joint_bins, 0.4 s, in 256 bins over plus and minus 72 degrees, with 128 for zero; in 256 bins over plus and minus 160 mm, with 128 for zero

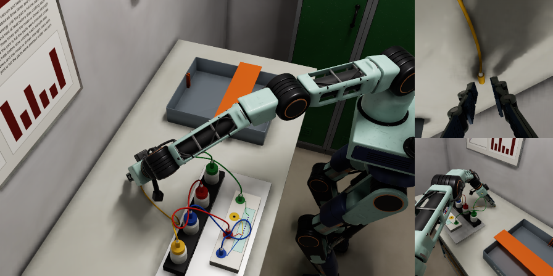R joints -43 80 -2 33 -40 63 -87, 690 374 41, 52 -33 -79, 54 84 0, 28. Torso joints 380. Base. Camera 218 1066 1105, 22 -63 -74, -94 -33 0

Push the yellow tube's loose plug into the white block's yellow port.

128 127 128 132 127 124 129 51 128 128 128 128
